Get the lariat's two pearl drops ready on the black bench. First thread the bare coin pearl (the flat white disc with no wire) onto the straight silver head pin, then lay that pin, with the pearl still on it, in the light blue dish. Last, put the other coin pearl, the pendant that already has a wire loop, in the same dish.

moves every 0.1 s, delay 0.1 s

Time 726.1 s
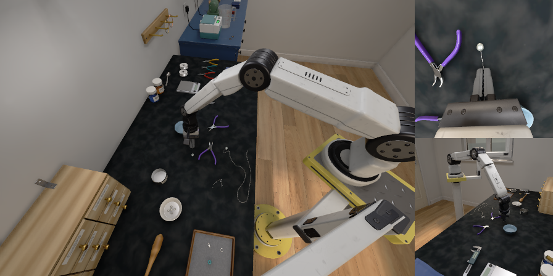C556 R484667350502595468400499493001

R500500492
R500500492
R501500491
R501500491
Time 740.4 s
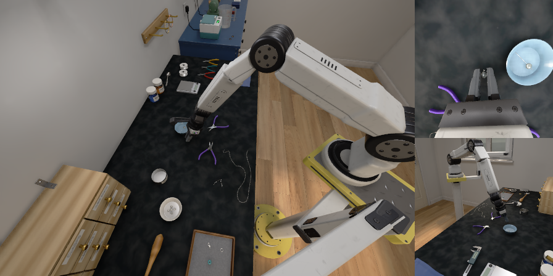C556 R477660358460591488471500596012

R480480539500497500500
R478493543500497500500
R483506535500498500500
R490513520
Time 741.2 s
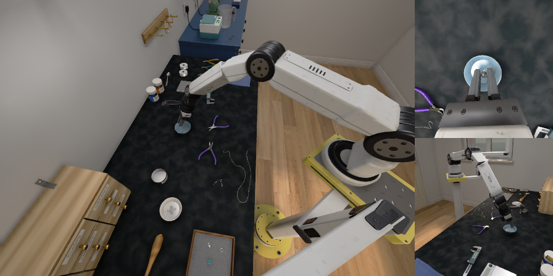C556 R467657378460591486467500594012

R500505499
R500511499
R499515499
R499515500
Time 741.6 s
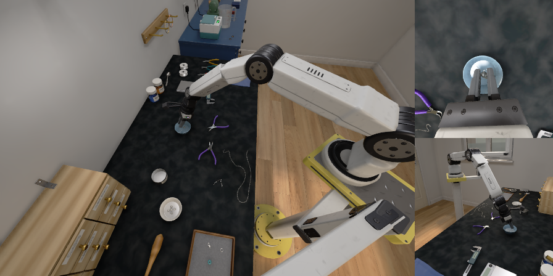C556 R467660377460591486466500594012

R500512500
R500509500
R500506500
R500504500
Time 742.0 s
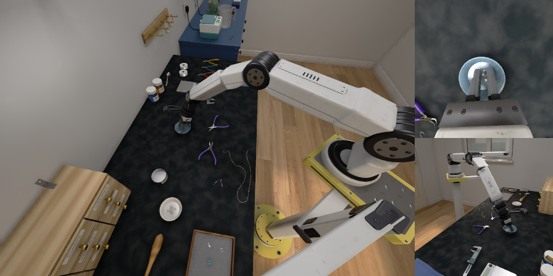C556 R466665377460591486466500594012

hold
hold
hold
R500500500500500500510
R500500500500500500504
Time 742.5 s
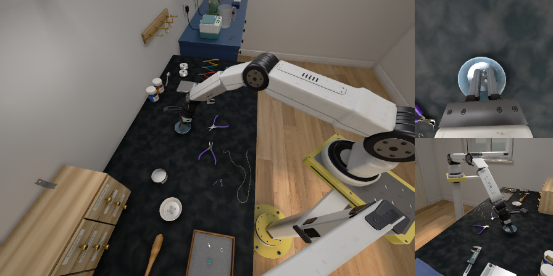C556 R466666377460591486466500594012

R500497500
R502492501
R503482501
R505471502
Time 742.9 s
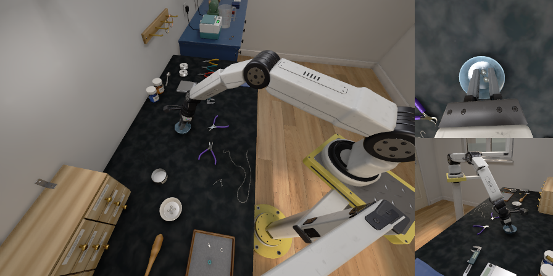C556 R467663378460591486466500594016

R507462503500500500540
R508457503500500500540
R508458502500499500540
R507464502
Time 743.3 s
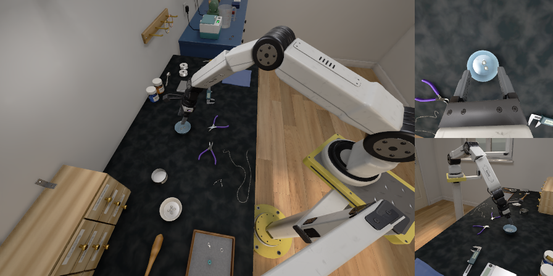C556 R470647379460590486467500594056

R505473502
R503483501
R502491500
hold
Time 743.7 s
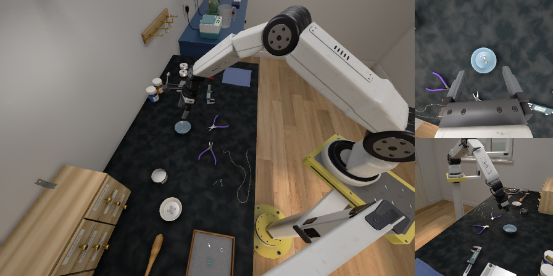C556 R472637379460591486466500594068

hold
hold
hold
hold
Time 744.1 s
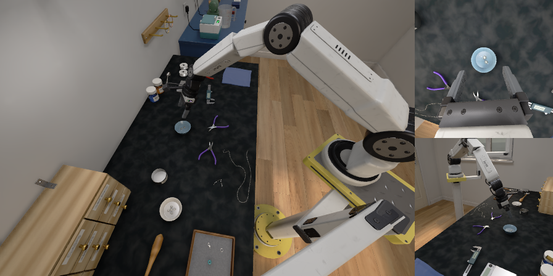C556 R472636379460591486466500594068

hold
hold
hold
hold
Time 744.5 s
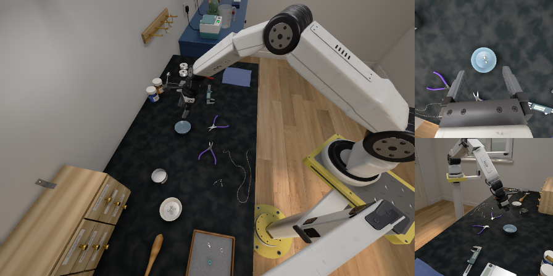C556 R472636379460591486466500594068

done
